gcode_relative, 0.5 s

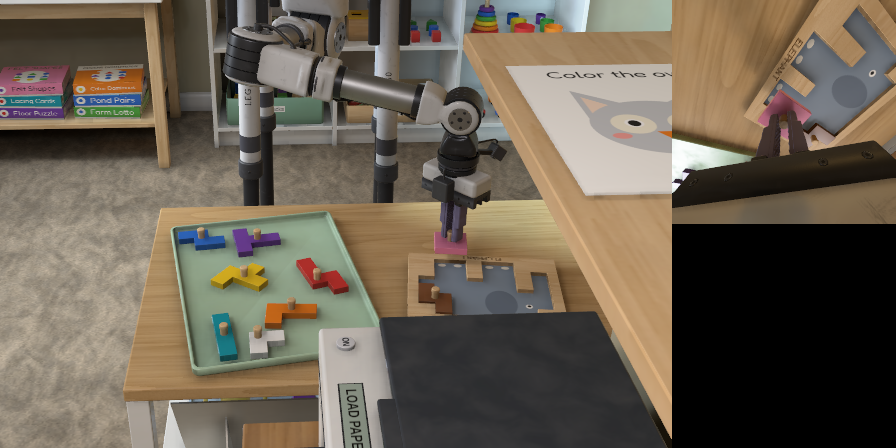R 681 259 93, 1 0 -100, 68 73 0, 12. Base. Camera 2071 99 903, -87 -3 -50, -3 100 1

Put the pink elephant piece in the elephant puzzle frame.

G91 G1 X-1.0 Y1.3 Z-16.9 A0.4 B0.3 C-0.4 S0.0
